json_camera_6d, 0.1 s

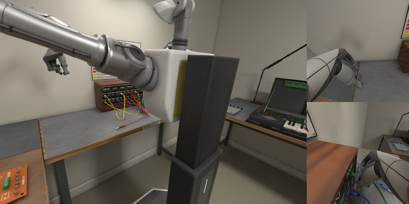R -77 -110 1297, -35 68 64, 79 -15 59, 3, tips 17 37 122, 19 63 123, 7 49 67, -11 47 60. L -470 -144 709, 4 84 54, 93 17 -33, 5, tips 17 -35 122, 18 -66 124, 7 -47 80, -11 -43 71. Base. Camera 451, 6 -95 -32
{"right": {"position": [-0.077, -0.110, 1.297], "rotation": [-0.504, -0.714, 0.485, 0.790, -0.154, 0.594], "gripper": 0.003, "thumb": [0.017, 0.037, 0.122], "index": [0.019, 0.063, 0.123], "middle": [0.007, 0.049, 0.067], "ring": [-0.011, 0.047, 0.060]}, "left": {"position": [-0.470, -0.144, 0.709], "rotation": [0.365, -0.514, 0.777, 0.930, 0.167, -0.327], "gripper": 0.005, "thumb": [0.017, -0.035, 0.122], "index": [0.018, -0.066, 0.124], "middle": [0.007, -0.047, 0.080], "ring": [-0.011, -0.043, 0.071]}, "base": [0.000, 0.000, 0.000]}

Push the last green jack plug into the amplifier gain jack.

{"right": {"position": [-0.062, -0.123, 1.277], "rotation": [-0.505, -0.714, 0.486, 0.790, -0.155, 0.593], "gripper": 0.004, "thumb": [0.018, 0.037, 0.122], "index": [0.019, 0.065, 0.123], "middle": [0.007, 0.048, 0.071], "ring": [-0.011, 0.046, 0.063]}, "left": {"position": [-0.470, -0.144, 0.708], "rotation": [0.365, -0.514, 0.776, 0.930, 0.167, -0.327], "gripper": 0.005, "thumb": [0.017, -0.036, 0.122], "index": [0.018, -0.066, 0.124], "middle": [0.007, -0.047, 0.080], "ring": [-0.011, -0.043, 0.071]}, "base": [0.000, 0.000, 0.000]}
